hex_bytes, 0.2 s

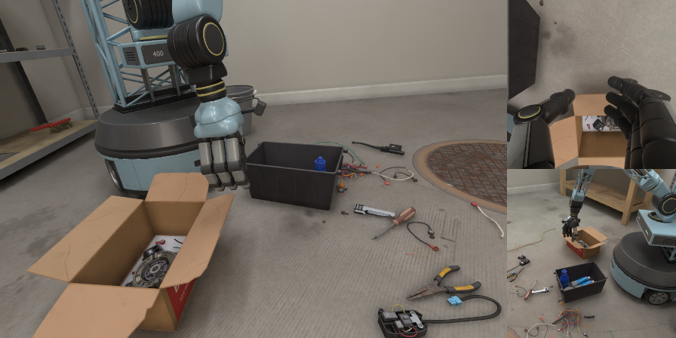R -66 280 539, 14 99 -1, -22 2 -98, 55, tips 0 -42 176, 30 37 178, 0 37 178, -30 37 178. Camera 532, -4 45 89, 100 9 0

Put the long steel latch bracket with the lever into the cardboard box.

A786AB8657FB7DD860A5480081D80B80081680D80081680080082880D
